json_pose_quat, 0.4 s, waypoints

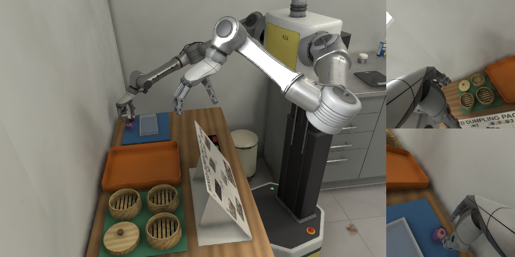R 763 -465 930, 1 1 -100, 98 19 2, 23, tips 14 23 134, 16 78 136, 7 47 80, -11 44 71. L 625 255 1329, 0 0 -100, -100 0 0, 104, tips 9 10 133, 25 -112 135, 7 -113 135, -11 -113 131. Base. Camera 921 1013 1769, -29 -79 -55, -92 38 -6
{"right": {"position": [0.763, -0.465, 0.930], "rotation": [0.002, 0.635, 0.772, 0.010], "gripper": 0.023, "thumb": [0.014, 0.023, 0.134], "index": [0.016, 0.078, 0.136], "middle": [0.007, 0.047, 0.080], "ring": [-0.011, 0.044, 0.071]}, "left": {"position": [0.625, 0.255, 1.329], "rotation": [0.000, 0.707, -0.707, -0.001], "gripper": 0.104, "thumb": [0.009, 0.010, 0.133], "index": [0.025, -0.112, 0.135], "middle": [0.007, -0.113, 0.135], "ring": [-0.011, -0.113, 0.131]}, "base": [0.000, 0.000, 0.000]}

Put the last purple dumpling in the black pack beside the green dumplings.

{"right": {"position": [0.764, -0.466, 0.925], "rotation": [0.006, 0.636, 0.772, 0.008], "index": [0.016, 0.078, 0.135]}, "left": {"position": [0.624, 0.255, 1.330], "rotation": [0.001, 0.707, -0.707, -0.001]}, "base": [0.000, 0.000, 0.001]}
